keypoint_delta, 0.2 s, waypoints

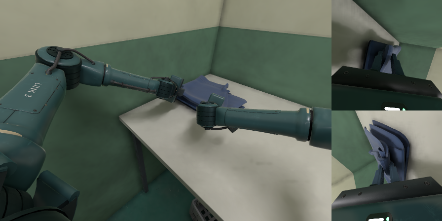R 202 343 478, 40 44 80, -35 88 -32, 16. L 70 337 622, 38 44 81, 35 -88 32, 24. Base. Head 26 37. Camera 1206, 0 60 80, 100 0 0

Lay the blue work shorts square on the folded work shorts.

R500498501506486505494514495 L501498500505485505493514495 B500500500 E500500
